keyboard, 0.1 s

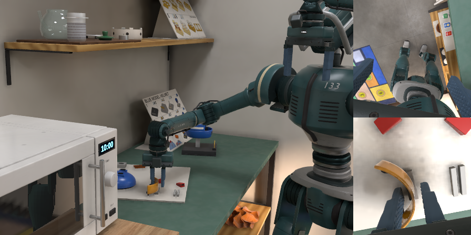R -58 578 1489, 0 100 1, 100 0 -9, 26. L 342 111 1099, 0 100 0, -60 0 80, 110. Base. Camera 619, 0 21 98, 100 -2 0

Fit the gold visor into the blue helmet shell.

R> f1 x26
